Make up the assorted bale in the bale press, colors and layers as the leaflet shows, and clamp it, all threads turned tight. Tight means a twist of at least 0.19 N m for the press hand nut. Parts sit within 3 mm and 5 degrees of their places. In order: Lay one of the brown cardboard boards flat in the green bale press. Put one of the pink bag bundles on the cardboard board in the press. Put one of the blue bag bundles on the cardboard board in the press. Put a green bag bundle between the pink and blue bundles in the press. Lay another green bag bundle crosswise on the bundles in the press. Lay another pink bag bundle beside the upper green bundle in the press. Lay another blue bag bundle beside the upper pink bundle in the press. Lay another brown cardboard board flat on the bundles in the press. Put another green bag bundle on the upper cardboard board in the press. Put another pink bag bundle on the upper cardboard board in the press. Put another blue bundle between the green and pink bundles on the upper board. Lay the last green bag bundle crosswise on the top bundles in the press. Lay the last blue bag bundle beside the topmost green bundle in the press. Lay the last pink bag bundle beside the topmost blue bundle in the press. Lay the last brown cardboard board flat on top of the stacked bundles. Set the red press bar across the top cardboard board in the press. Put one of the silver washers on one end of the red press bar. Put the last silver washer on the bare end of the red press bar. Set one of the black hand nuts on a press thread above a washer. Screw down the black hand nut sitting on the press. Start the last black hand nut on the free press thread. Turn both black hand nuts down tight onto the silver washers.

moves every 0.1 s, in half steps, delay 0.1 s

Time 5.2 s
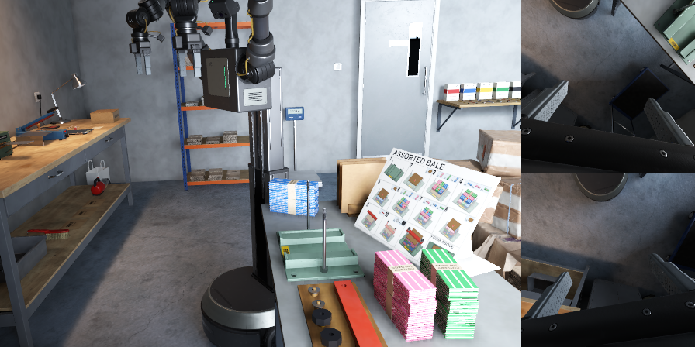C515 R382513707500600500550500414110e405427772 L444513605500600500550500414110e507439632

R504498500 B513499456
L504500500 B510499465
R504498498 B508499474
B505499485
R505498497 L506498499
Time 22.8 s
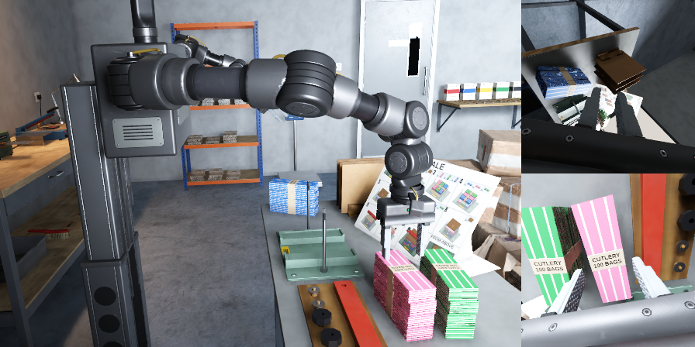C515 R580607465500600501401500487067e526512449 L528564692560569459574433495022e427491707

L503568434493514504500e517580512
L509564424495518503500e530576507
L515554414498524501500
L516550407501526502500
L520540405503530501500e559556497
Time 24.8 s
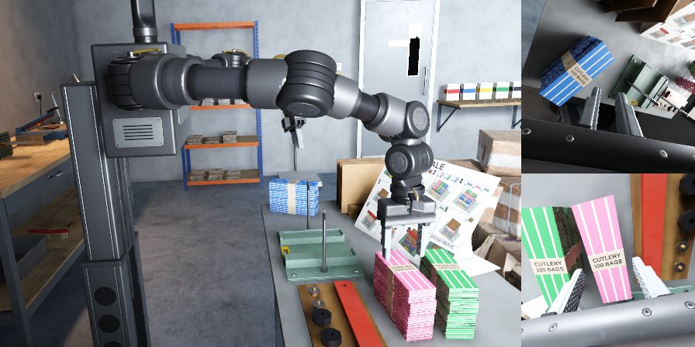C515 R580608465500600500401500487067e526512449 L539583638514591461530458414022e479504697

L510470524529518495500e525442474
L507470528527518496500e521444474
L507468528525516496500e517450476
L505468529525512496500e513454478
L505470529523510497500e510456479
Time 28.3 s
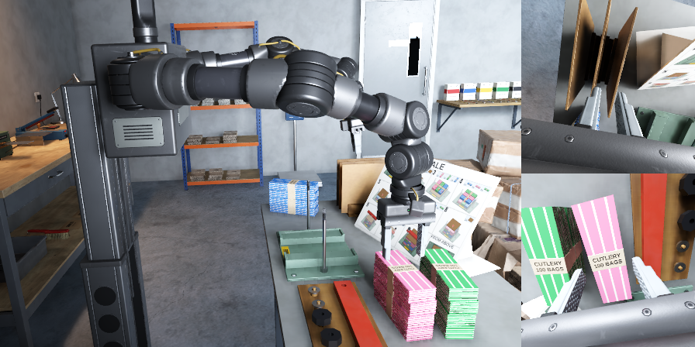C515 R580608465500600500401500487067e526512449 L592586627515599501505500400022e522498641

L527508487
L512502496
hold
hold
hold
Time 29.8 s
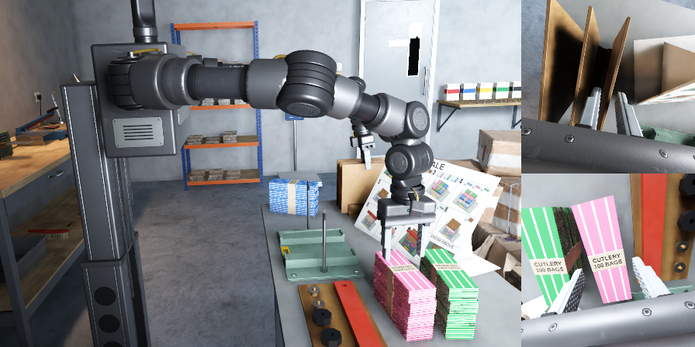C515 R580607465500600501401500487067e526512449 L599600624516599502506501400022e526515623

hold
hold
L500500500500500500478
hold
hold
hold
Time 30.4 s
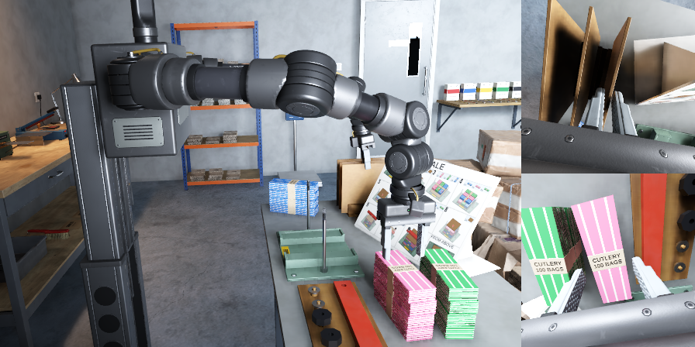C515 R580607465500600500401500487067e526512449 L599600624516599502506501400005e526515623

L498486501
L498460501
L491432500498502501500
L474416497496506502500
L449412496492510506500
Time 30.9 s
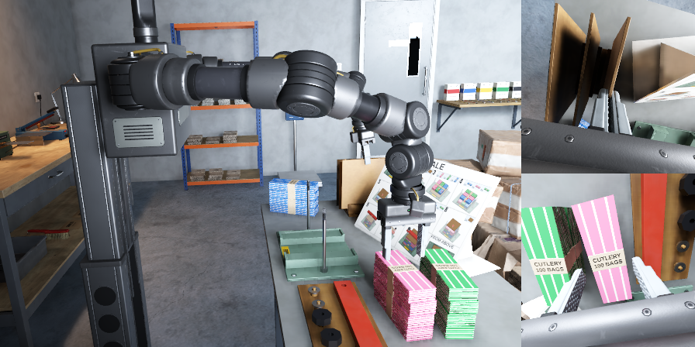C515 R580608465500600500401500487067e526512449 L599594624516599502506501400003e526510625

L420412493488516508500
L402418486478516509500
L394422479465510506500
L396430467446498504500
L399434454427484501500
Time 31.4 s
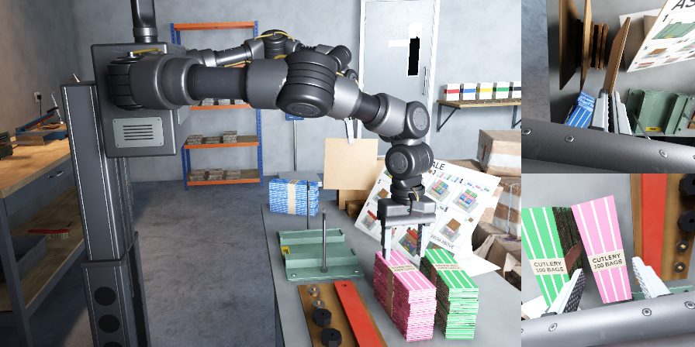C515 R580608465500600501401500487067e526512449 L581574622511599487496487401003e517490651

L407442443413472501500
L416450439405462502500
L421462430405458511500
L422476420406458522500
L422490407408462535500
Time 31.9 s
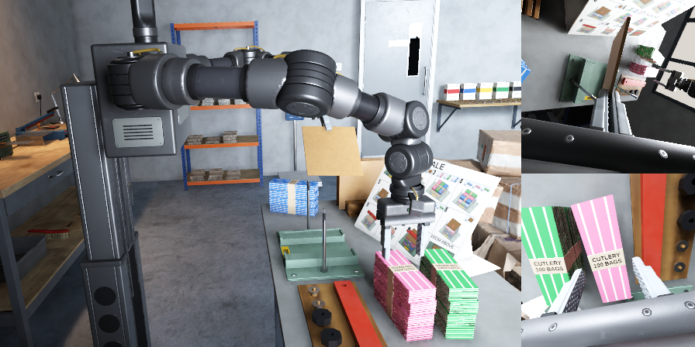C515 R580607465500600500401500487067e526512449 L560562608520570432516429432003e491506688

L425504399410468544500
L428512395412472553500
L432518400414472556500e468620489
L439520408418474559500e476622474
L444522414417474561500e477632458
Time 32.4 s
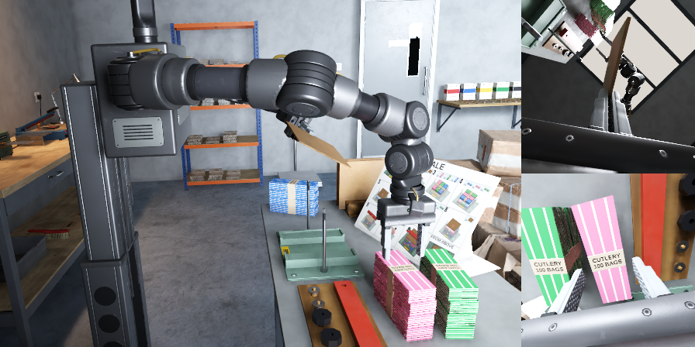C515 R580607465500600501401500487067e526512449 L543562585528519406556417501003e478534694

L455522422420476564500
L462524427421478566500
L466526432421480566500
L468528436421480566500
L472530438422480568500
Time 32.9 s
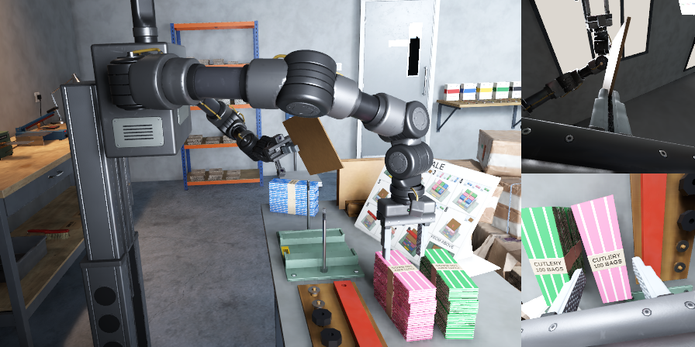C515 R580607465500600500401500487067e526512449 L532567567548478415581476553003e471567680

L473532442422480568500e431626374
L476536447419478567500e419616359
L479542453419476567500
L485548461418472565500
L488550468420470564500
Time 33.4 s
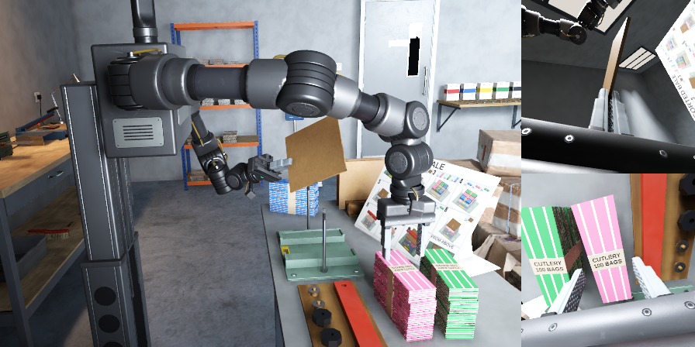C515 R580607465500600500401500487067e526512449 L526576554578467447561558555003e453596649

L490556471418468565500
L490562476420468564500e409520340
L492580479435474553500e431504375
L496602487457482535500e455498428
L497622495479492517500e476498470
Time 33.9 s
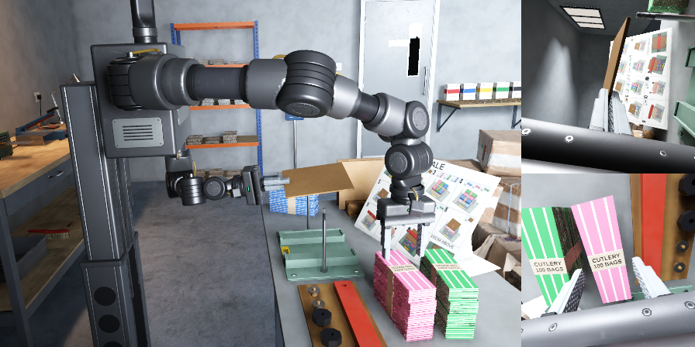C515 R580607465500600501401501487067e526512449 L524590547599494485508599509003e429605612

L500626500492498506500e490500489
L498628501e497500490
L498626501500500500500e503498479
L497614499
L499588498
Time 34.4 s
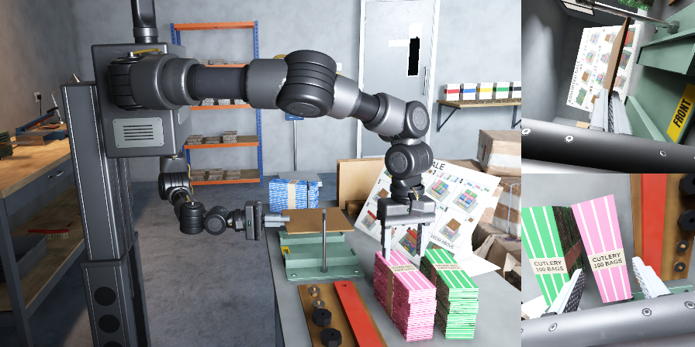C515 R580607465500600500401500487067e526512449 L523620547599500489500600500003e426605606

L500558500
hold
hold
L500498500
hold
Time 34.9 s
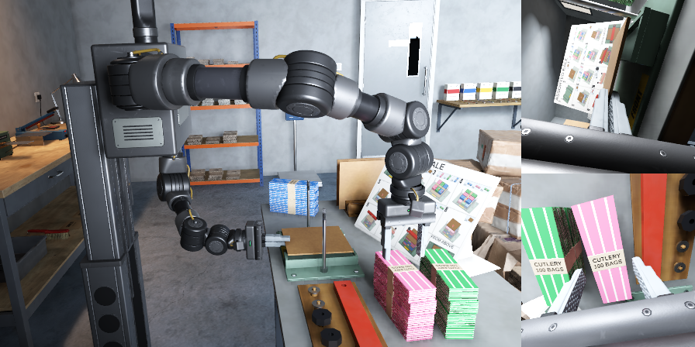C515 R580607465500600500401500487067e526512449 L523633546599500489500600500003e427604602

R500502500 L499500498
R500516500498500501500 L502508499
R503532501 L503516501499500498500
R503544501 L503520501
R501548502 L503518501
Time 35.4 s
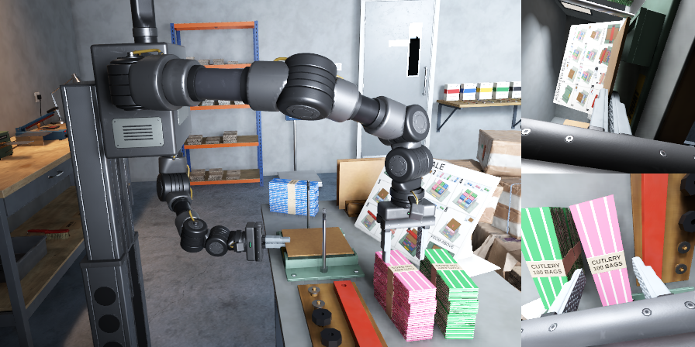C515 R580610465500600500401500487067e527514451 L524635546599500489500600500003e427604600

R500544500 L500512500
R500536500
R500522500
hold
hold
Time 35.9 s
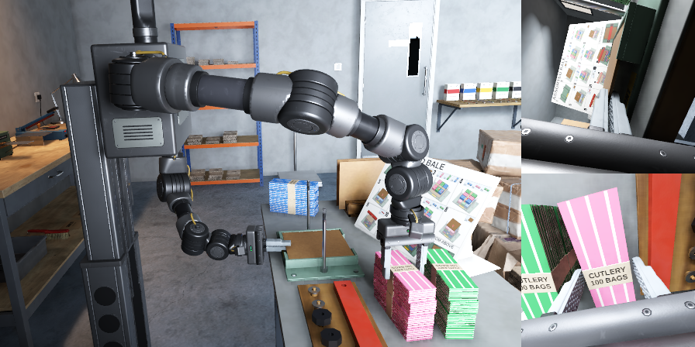C515 R581620465500600500401500487067e527521454 L524637546599499489501600500003e428604599

hold
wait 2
R498496501
R497496504
hold
hold
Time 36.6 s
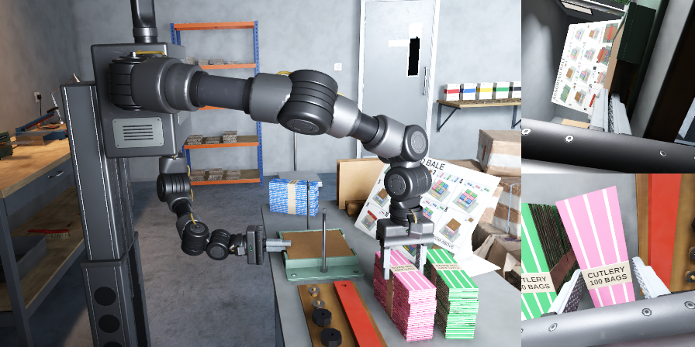C515 R580619465500600500401500487067e527521453 L524637546599499489501600500003e428604599

hold
R500500500500500500480 L500502500500500500510
hold
hold
hold
R500498500 L493500499
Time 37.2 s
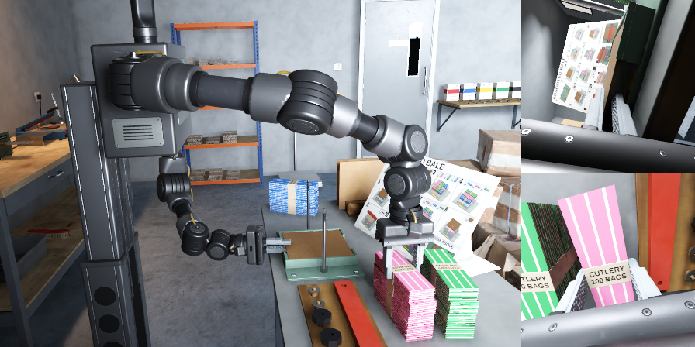C515 R580619466500600500401500487053e527521453 L524637546599499489501600500013e428604599

R502496499500500500493 L477500498
R500486500 L459496498502502499500
R499464503 L445492501504502498500
R492440515500494500500 L451478509513510491500e479504548
R481424543500482500500 L475452526531524478500e513510607
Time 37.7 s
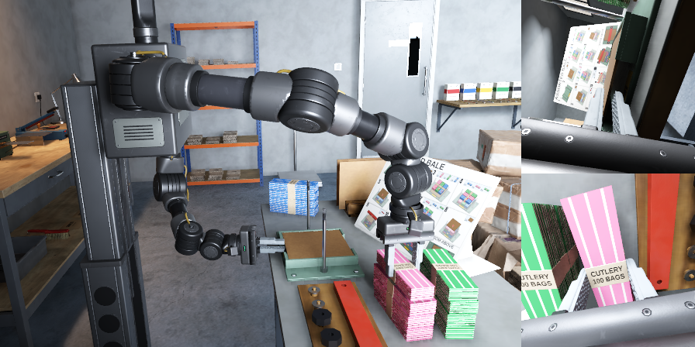C515 R581617465500600500401500487049e527519452 L518637546599499488501600501013e423604600

R471422572500468500500e500432496 L501426542548540463500e554506667
R463428596498460501506 L515406557562550454500e587488711
R461436606499456503500 L516398564571556449500e613458728
R458440608501454502500 L515400566575556445500
R456444605501454502500 L512408565580556440500
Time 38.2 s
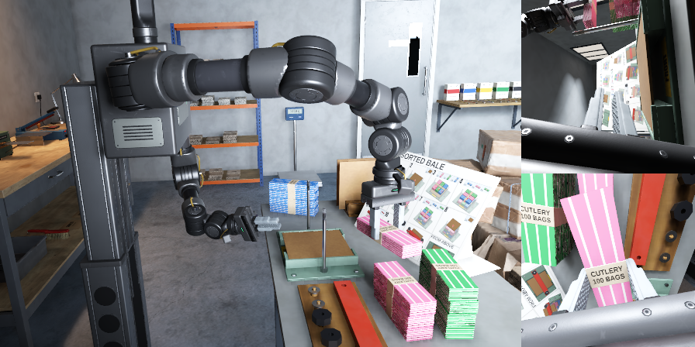C515 R574600482500600499407500464049e527505452 L516620555588484455533588534013e436602638

R455448603500454500500 L511424562582554439500
R456456605500452500500 L511438562582550437500
R455470612501450502500 L512450565583546434500
R453482617501450502500e512478574 L513458567584544431500
R453494617500450500500 L512468570584544431500
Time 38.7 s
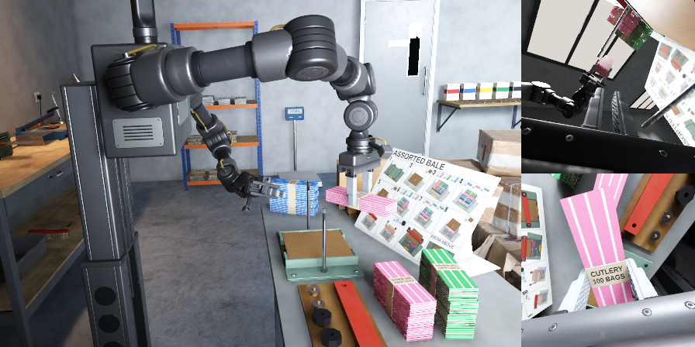C515 R564589508500600499428500430049e529496463 L519603570553493416582527550013e461574679

R454500614500448500500 L513476572582546432500e550354569
R452502615500448500500 L515482575582548432500
R451502613500450500500 L516490577580550436500
R452502615502450499500 L519498582580554436500
R453504617503448501500 L521504588579558439500
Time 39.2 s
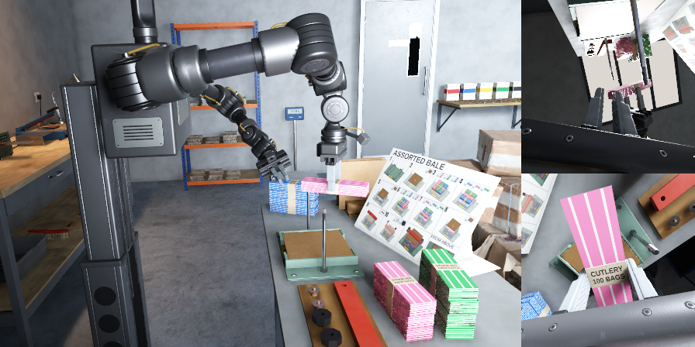C515 R552588536500600499464499407049e531494484 L522597588526533409589454509013e471541695

R452506615501448502500 L521510592578564441500
R459524601500454500500e485508599 L521516592576568447500
R469560573500468500500 L523520596577574453500
R483596542502482499500 L524522598577580462500e572428464
R494618514 L525524599577584471500e581428451
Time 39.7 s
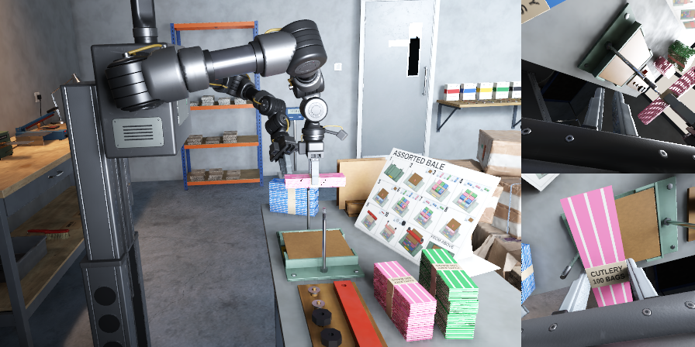C515 R542594561500600499502499400049e529497508 L526600609510575435545438435013e480522696

R500624500502498499500 L527524596575584476500e583436443
R502624495 L524524593572582482500e579450434
R499612498 L522518585565574488500e571458440
R498590501e490580512 L516514568551558490500
R498562501e492564502 L513508545535538494500
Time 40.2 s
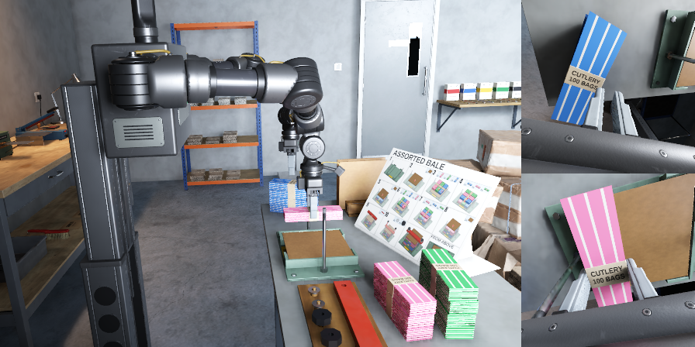C515 R542622563500600500505500400049e528518514 L531606631499599485479485403013e497509684

R499530498e496538497 L506504521
L505498506506506499500
R501500497
hold
L498500501500500500540
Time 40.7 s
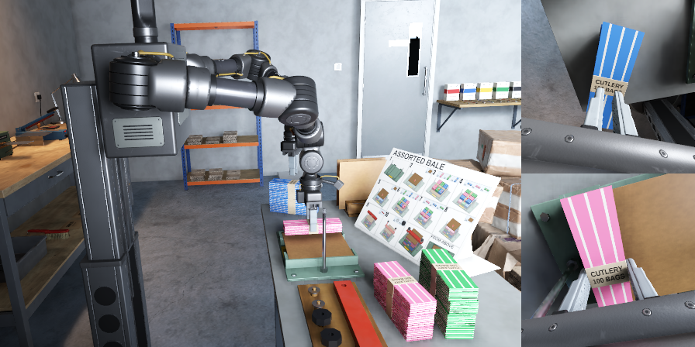C515 R541630563501600500505500400049e527526514 L533607637500600500462500407013e501507679

R499506498 L499500498500500500540
R499514498 L499500498500500500540
R499518498 L499500498500500500540
R500516500 L500500500500500500538
hold
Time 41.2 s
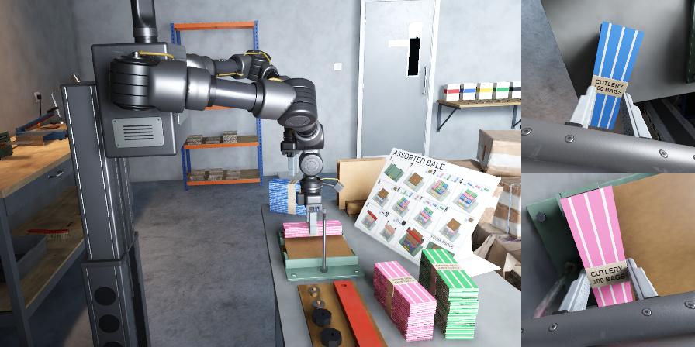C515 R541633563500600500505500400049e526528515 L533607637500600500462500407043e501507679

hold
R500500500 L499512498
R499500498 L499530498
L497544499
L499548498
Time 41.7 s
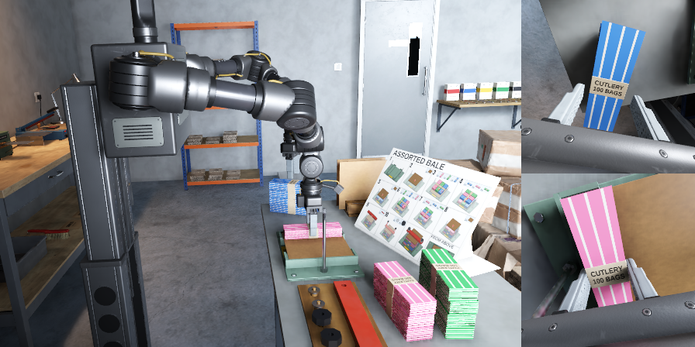C515 R541634563500600500505500400049e526529515 L533610637500600500462500407067e501509679

L499544498
L500538500
L500524500
L500512500
hold
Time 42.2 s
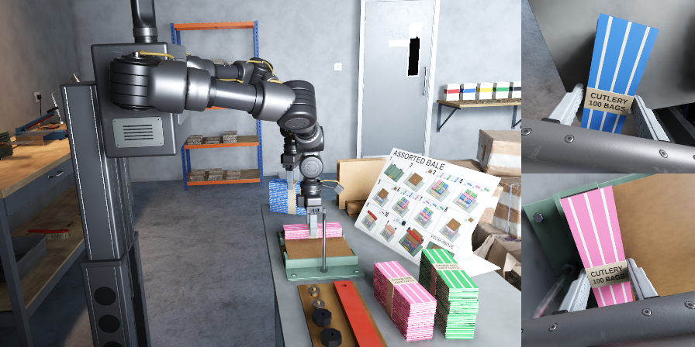C515 R541634563501600500505500400049e526529515 L533620637500600500462500407067e503515677

hold
hold
hold
R500500500500500500518 L500498500502500499480
hold
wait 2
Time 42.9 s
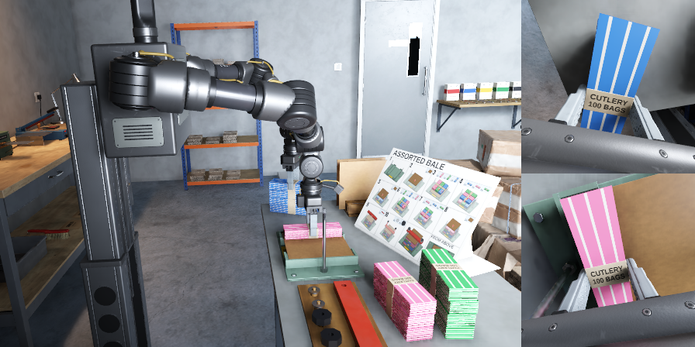C515 R541634563501600500505500400058e526529515 L533620637500600501462501407056e503516677

hold
hold
R500498500
R501478497500502500500 L500500500500500500495
R504452491500506500500 L500496500
R523444462500522500500 L499476498
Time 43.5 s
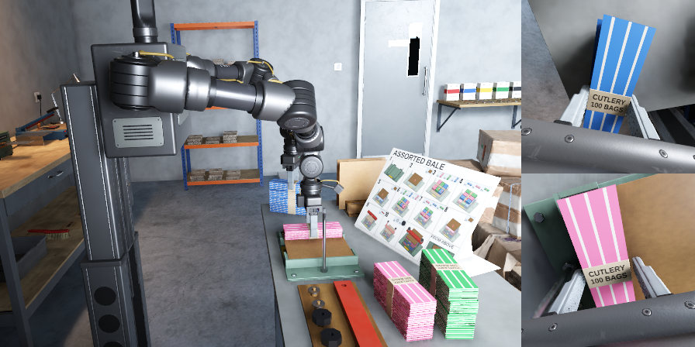C515 R541633563500600500505500400067e526528514 L533620637500600500462500407050e503515677

R541452426500544500500 L499452494500498500500
R557466398500560500500 L503434465500496500500e511456490
R561470389500566500500 L507428429500492500500e530452465
R563472388500568500500 L510436399500490500500
R563474388501568502500 L511446387501488502500
